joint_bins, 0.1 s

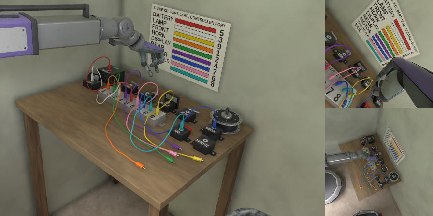R joints 0 88 174 -10 -41 -11, 848 -24 211, 18 -27 -94, 98 17 14, 6, tips 15 30 122, 15 65 123, 6 36 87, -9 32 78, -18 32 70. Torso joints 697. Base. Camera 103 -859 663, 61 63 -48, 75 -66 9

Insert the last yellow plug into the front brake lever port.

135 124 123 131 139 105 16 128 128 128 128 128 128 128 128 128 128 128 128 128 128 128 128 128 128 128
